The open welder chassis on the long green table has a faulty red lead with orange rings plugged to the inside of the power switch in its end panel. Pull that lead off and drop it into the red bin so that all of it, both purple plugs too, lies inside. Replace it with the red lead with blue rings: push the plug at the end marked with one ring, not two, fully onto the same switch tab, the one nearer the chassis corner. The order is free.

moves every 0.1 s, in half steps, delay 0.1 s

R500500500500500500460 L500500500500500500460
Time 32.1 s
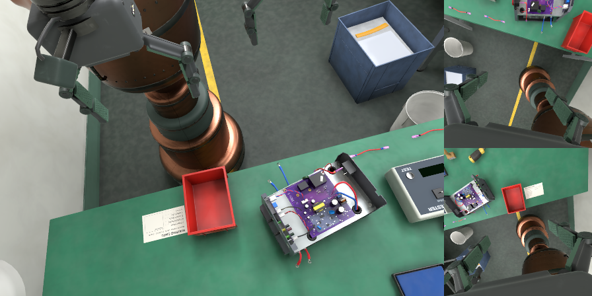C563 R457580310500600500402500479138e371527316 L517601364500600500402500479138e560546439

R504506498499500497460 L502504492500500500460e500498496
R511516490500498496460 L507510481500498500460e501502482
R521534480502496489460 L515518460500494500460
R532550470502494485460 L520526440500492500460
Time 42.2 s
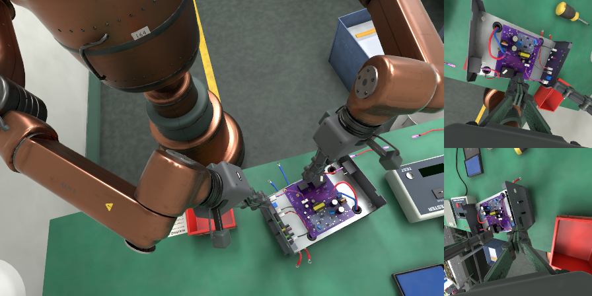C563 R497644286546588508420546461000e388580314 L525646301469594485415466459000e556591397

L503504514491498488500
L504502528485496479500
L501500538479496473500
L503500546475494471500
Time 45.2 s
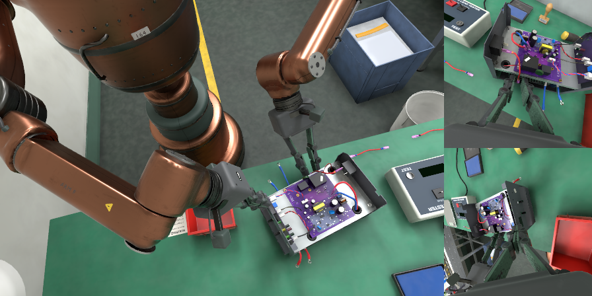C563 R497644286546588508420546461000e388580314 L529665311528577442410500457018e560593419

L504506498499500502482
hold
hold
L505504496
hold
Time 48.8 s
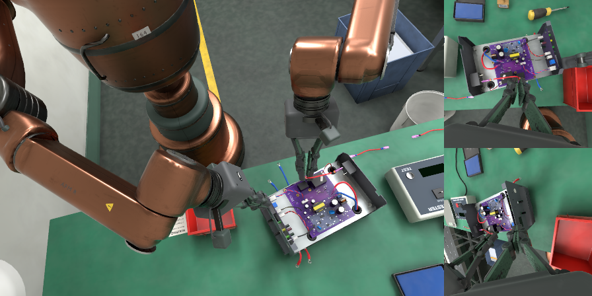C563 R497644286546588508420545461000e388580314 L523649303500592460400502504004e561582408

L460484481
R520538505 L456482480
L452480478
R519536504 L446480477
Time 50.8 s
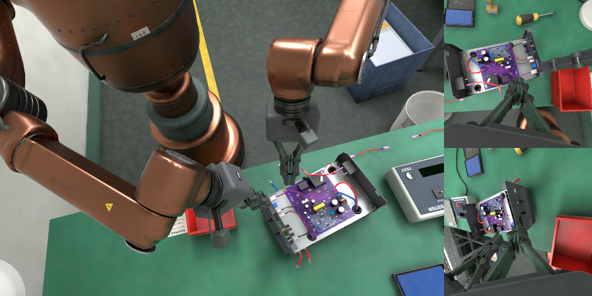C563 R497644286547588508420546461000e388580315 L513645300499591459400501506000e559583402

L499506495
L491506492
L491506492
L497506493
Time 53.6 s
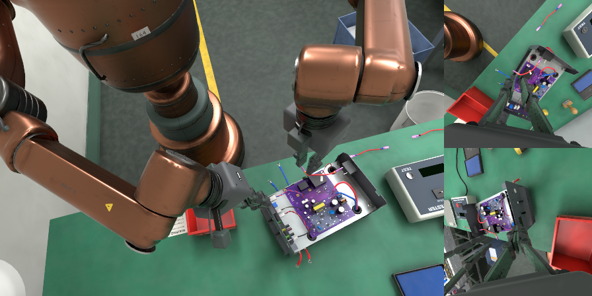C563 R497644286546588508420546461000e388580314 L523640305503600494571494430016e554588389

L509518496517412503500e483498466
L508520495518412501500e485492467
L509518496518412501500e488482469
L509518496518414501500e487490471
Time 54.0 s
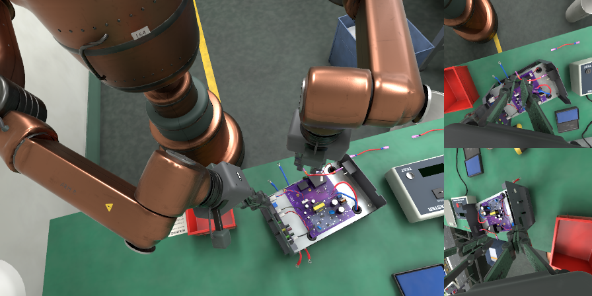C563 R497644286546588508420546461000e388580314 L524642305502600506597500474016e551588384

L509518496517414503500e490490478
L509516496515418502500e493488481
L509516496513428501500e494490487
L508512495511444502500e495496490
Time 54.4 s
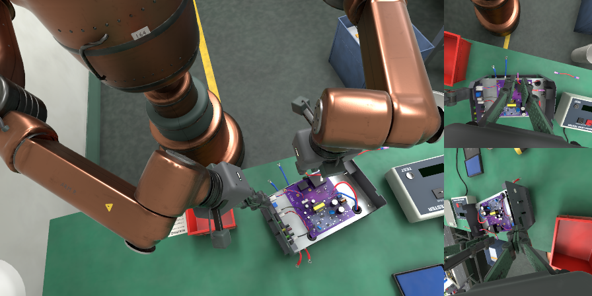C563 R497644286546588508420546461000e388580314 L524644305495599515597501524016e549586379

L508510495506466501500
L507508497503484502500
hold
hold
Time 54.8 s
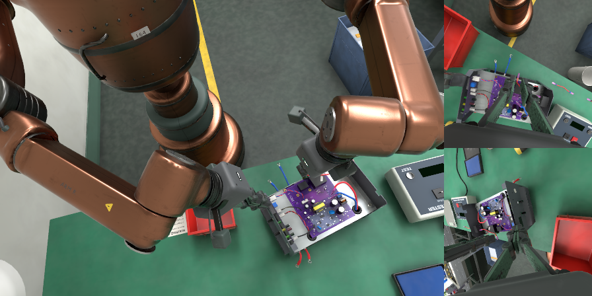C563 R497644286546588508420546461000e388580314 L525645304492598517590500543016e548586378

hold
L503516502
L502524508
L503532511
L503530507
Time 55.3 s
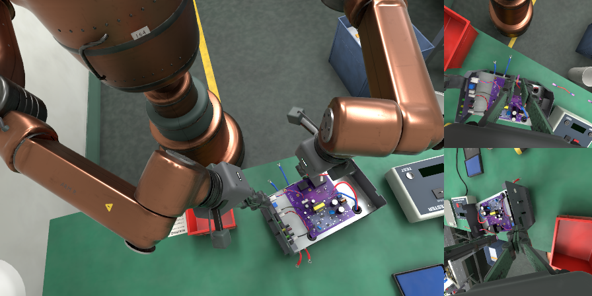C563 R497644286547588508420546461000e388580314 L524647306492598517590500543016e548587378

L506530501
L505532499
L505532499
L504528498
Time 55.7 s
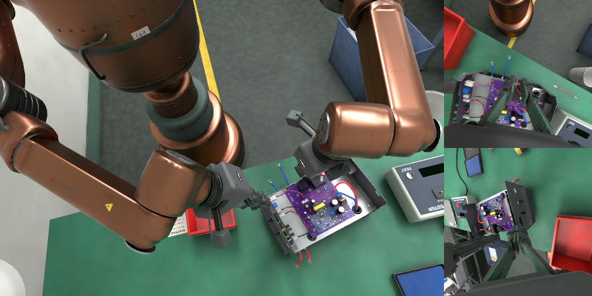C563 R497644286547588508420546461000e388580314 L524652306492598517590500543016e549589380

L505520496
hold
hold
hold
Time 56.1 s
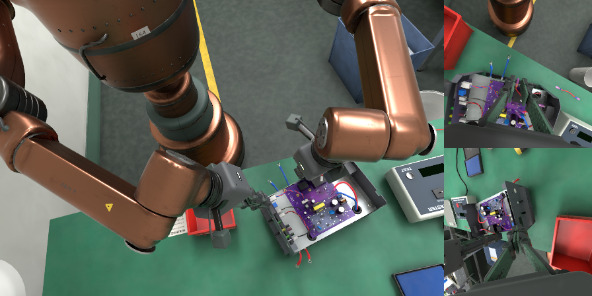C563 R497644286546588508420546461000e388580314 L524654306492598517590500543016e548590380

L504506498500500500484
hold
hold
L507504497
hold
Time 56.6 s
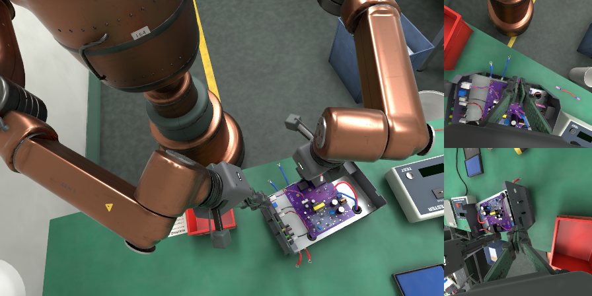C563 R497644286546588508420546461000e388580314 L524654306492598517590500543004e548590380

hold
hold
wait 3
L505494499498502508500
L507486497493508515500
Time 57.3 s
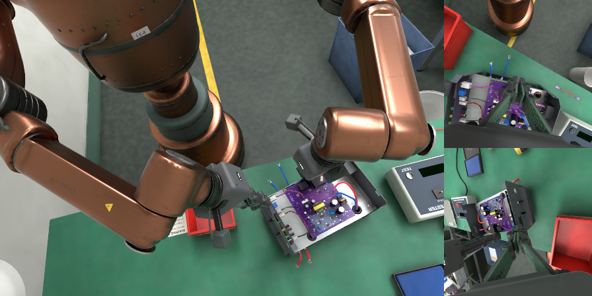C563 R497644286547588508420546461000e388580314 L524654306492598517590500543004e548590380

L508482498489516522500
L510486499487524525500
L513490498484530526500
L512494496483534525500
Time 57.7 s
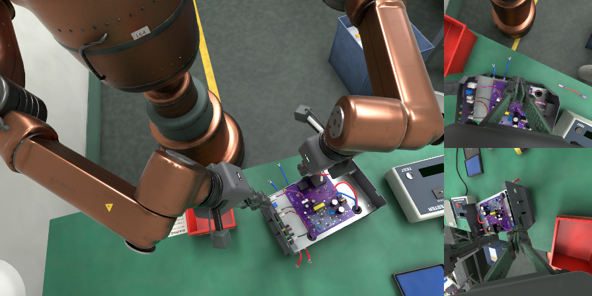C563 R497644286546588508420546461000e388580314 L524651306484598513593511536004e550590383

L514498497482538522500
L512500496480538521500
L513502498480538518500
L511504497480538518500
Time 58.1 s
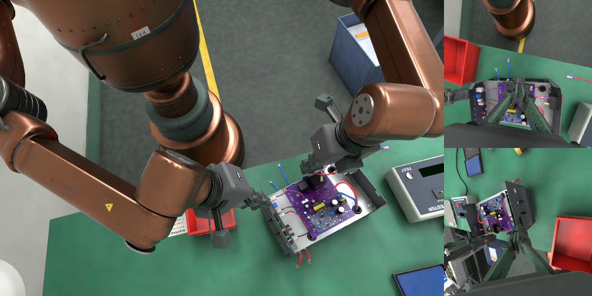C563 R497644286546588508420546461000e388580314 L525649306474596508596525516004e552591388

L513504498481538516500
L514504497481540516500
L514502497480540514500
L513502498479540511500
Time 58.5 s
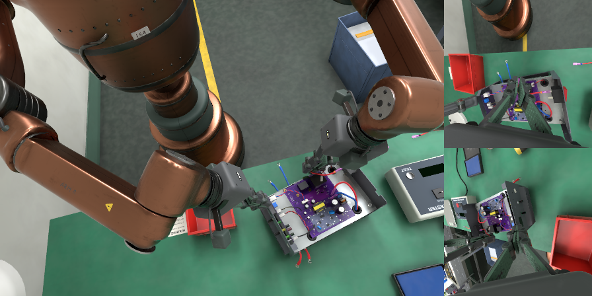C563 R497644286546588508420546461000e388580314 L527649306466594504593535491004e553592391

L513504498479540508500
L513504498479540508500
L515504498480542506500
L515504498480542506500
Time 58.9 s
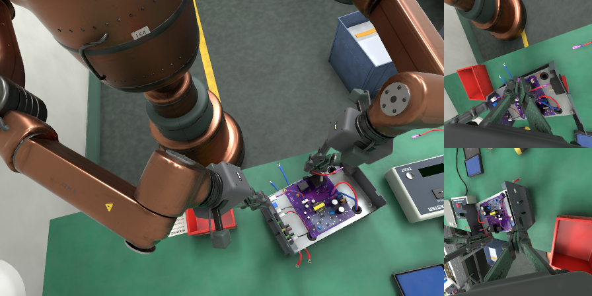C563 R497644286546588508420546461000e388580314 L528649307460592501585537462004e554593393

L515504498480542506500
L514504497481542505500
L514504497479542504500
L512504496480542502500
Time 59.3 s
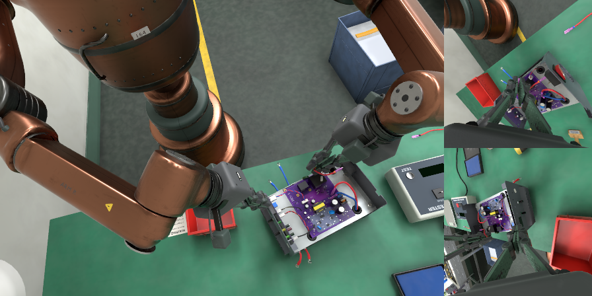C563 R497644286546588508420546461000e388580314 L530649307457590500571534438004e554594393

L514506497478540501500
L515506495480540502500
L515506495478542501500
L512506496480542502500
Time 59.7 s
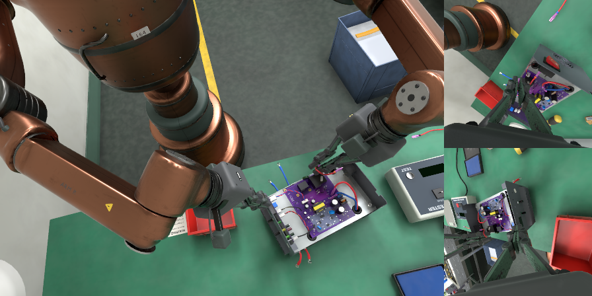C563 R497644286546588508420546461000e388580314 L531649307456590499553525419004e554594393

L509506496478542501500
L508506495480542502500
L508506495478542501500
L507504497478542501500
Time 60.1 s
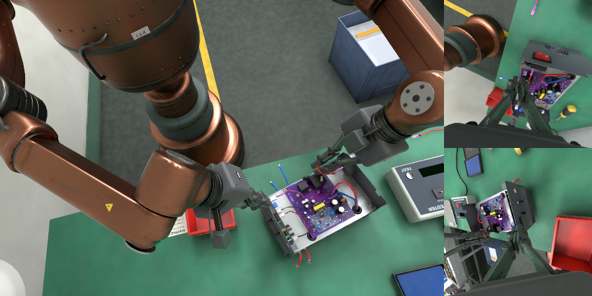C563 R497644286546588508420546461000e388580314 L532649306456590499531514406004e553594393

L507504497479540499500
L505504496481538500500
L503504495487526502500
hold
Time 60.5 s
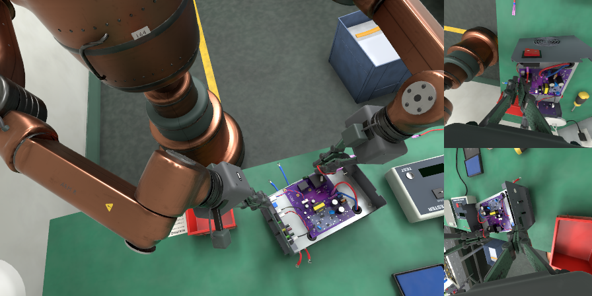C563 R497644286546588508420546461000e388580314 L533649307456590499507503400004e554594393

hold
hold
L491500492
L482496487
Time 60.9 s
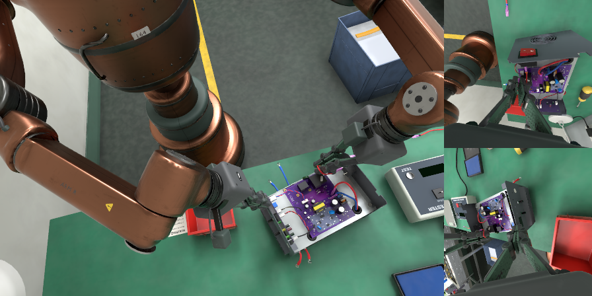C563 R497644286546588508420546461000e388580314 L533650306456590499502500400004e553594393

L473494483
L469492481
L464490478
L458486477
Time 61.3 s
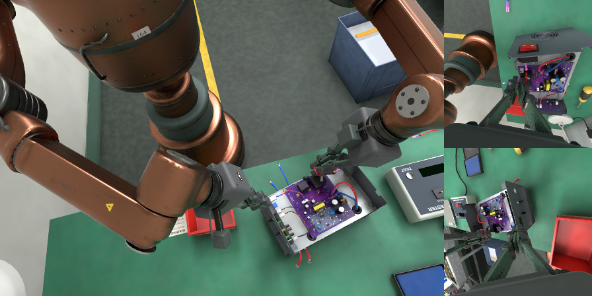C563 R497644286546588508420545461000e388580314 L531650306457590500503501400003e553594392

R520538505 L453484474
L447482472
R519536504 L443480468
L436478466
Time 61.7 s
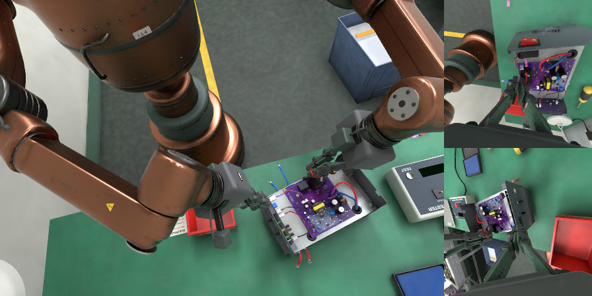C563 R497644285545589508419544461000e388579314 L528649304458591500505502400003e552594391

L433478464
L466496482e488510481
R517536503 L479498488
R519538504 L478498489
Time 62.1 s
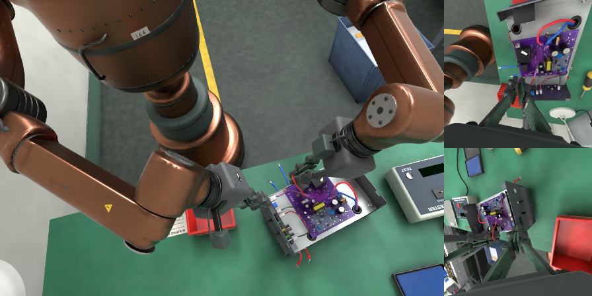C563 R497644286547588508420546461000e387580314 L518645299456590499501500400004e550595386

R520540505 L478498487
L479496488
L490500489
L497502493
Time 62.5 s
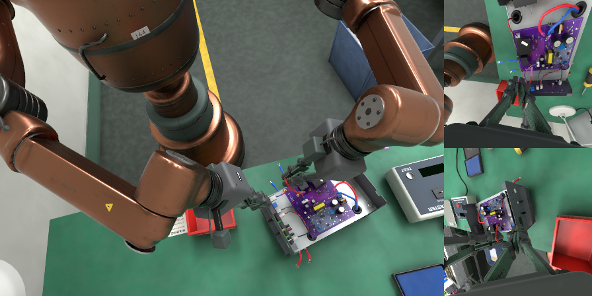C563 R497644286547588508420546461000e388580315 L513644298455590499501500400004e549596385

hold
L505504496
L503504495
R519538504 L505502496
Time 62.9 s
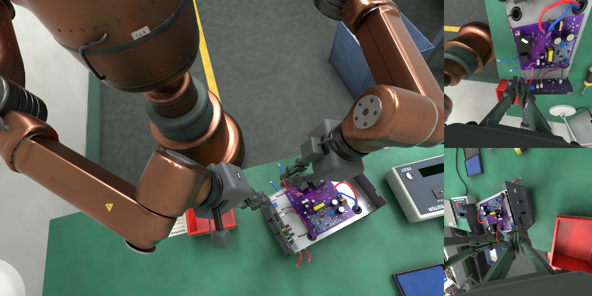C563 R497644286546588508420546461000e388580315 L513644298455589499502500400004e549596384

R514528504 L505490499
R505514503 L507474500
R495490501 L508454502500502500500
R478466501 L502442504
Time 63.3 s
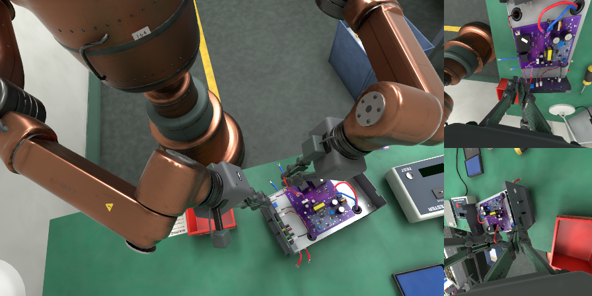C563 R497644286546588508420546461000e387580314 L513641298455589499502500400004e549595384

R457440505 L487440506500500496500
R431424510 L466450505501498491500
R410438525 L434470500502498485500
R396460540 L412488496504496479500
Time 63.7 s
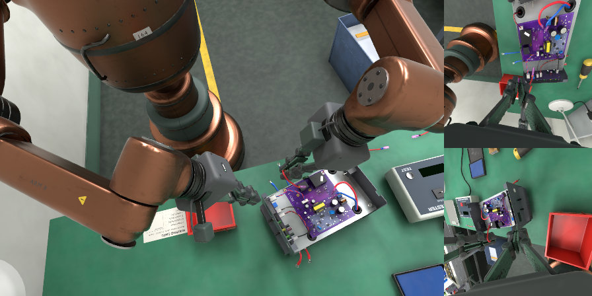C563 R490634287547588506420545461000e379575310 L511632298458591499502500400004e550591384

R389482557 L389500494504496474500
R381492566 L381504496501494471500
R379496572 L378504496501494471500
R379498572 L380504497500494472500
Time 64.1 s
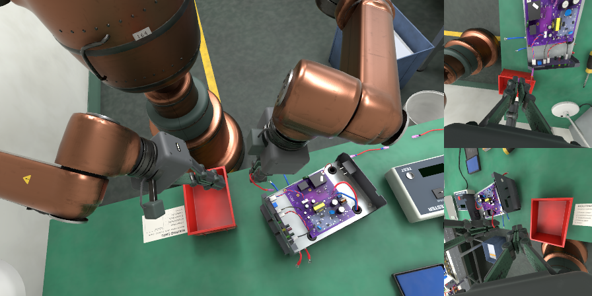C563 R471631296547588506420546461000e357570306 L493632297473596500505501400004e546589376

R380498570 L378506496502494473500e435498418
R379500569 L381508496500494472500e427496416
R378500571 L390514496501496475500e429480420
R378500571 L409524496500496477500e437476434
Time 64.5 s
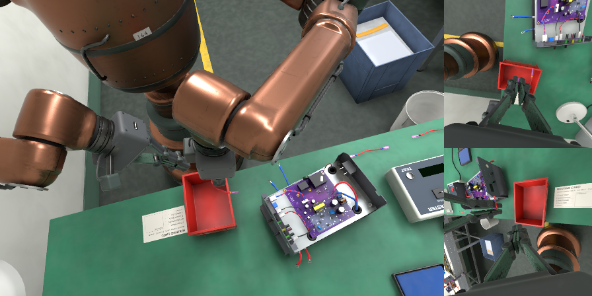C563 R451630307547588506420546461000e336568307 L472633297489599500508501400004e536588363

R379498572 L434540497500498484500e451488454
R380498570 L456554499501498491500
R385498571 L477570500500498496500
R391500565 L490580501
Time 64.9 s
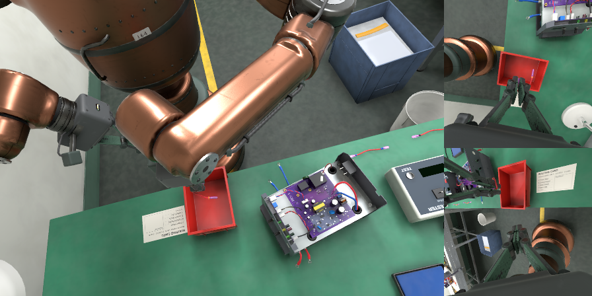C563 R431630319547588506420546461000e315566312 L461640296499600500510500400004e527585353

R404500559e408478552 L499586502
R419500549 L499588502
R438500537 L500586500
R456500527 L502584501
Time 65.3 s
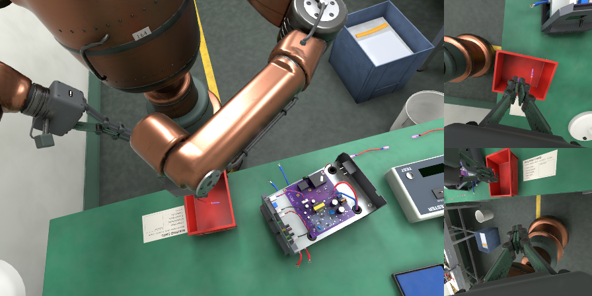C563 R415630328547588506420546461000e299563321 L460654296500600501510501401004e525592354

R475500515 L500570500
R489500507 L499554502500500500519
L499530502
hold
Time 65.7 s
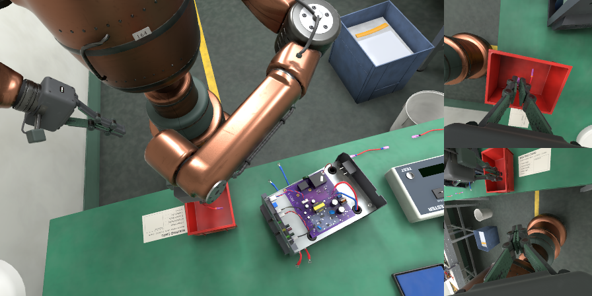C563 R410630331547588507420546461000e293561325 L460666296500600501510501401010e524598356

hold
L500500500
hold
hold
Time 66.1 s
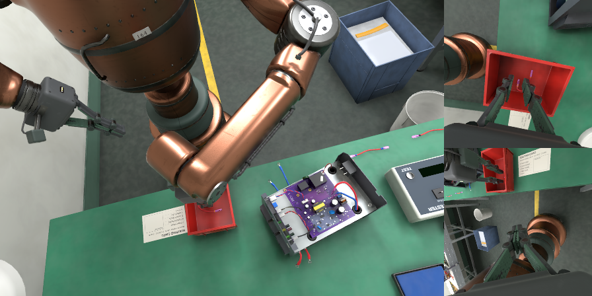C563 R410630331547588507420546461000e293561325 L460667296500600501510501401025e524598356

hold
hold
hold
L498498503
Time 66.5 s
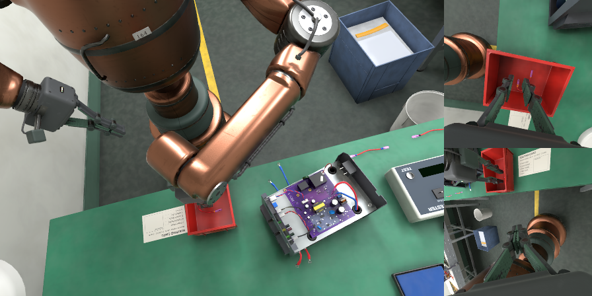C563 R410630331547588507420545461000e293561325 L460667296500600501510501401025e524598356

L495496504
hold
hold
L499498502
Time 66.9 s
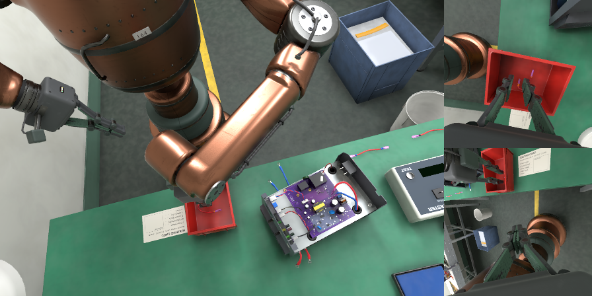C563 R410630331547588507420545461000e293561325 L460667296500600501510501401025e524598356

hold
hold
L500484500
L500466500
